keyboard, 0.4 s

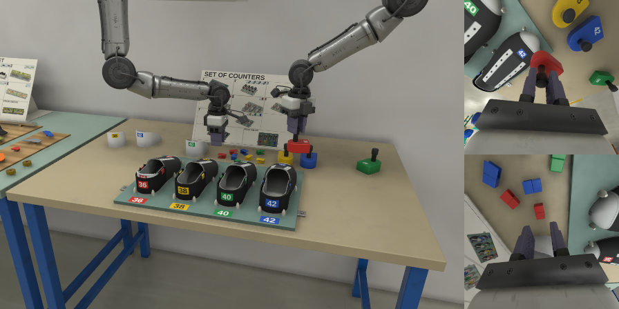R -44 471 1224, 1 100 0, -24 0 -97, 30. L 209 369 1081, 0 100 0, 88 0 47, 20. Base. Camera 538, 1 39 92, 100 -2 0

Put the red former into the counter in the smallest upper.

L> a89 r10 s26 q18 x20
